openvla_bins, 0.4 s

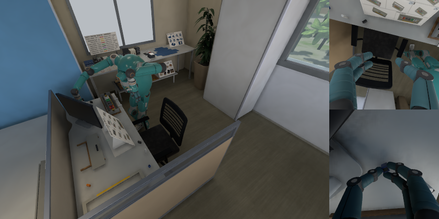R -943 -10 1596, 1 75 66, -48 -57 66, 4, tips 0 -12 145, 12 14 147, -12 5 145. L -248 -90 1168, 2 76 66, -67 -47 57, 51, tips 0 35 146, 12 -33 147, -12 -34 146. Base. Camera 1815, -3 -75 -66

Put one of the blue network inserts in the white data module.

145 80 109 128 132 132 0 128 129 128 128 126 127 128 128 128 128 128 128 128 128 128 104 128 128 128 128 128 128 128 128 128 128 128 128
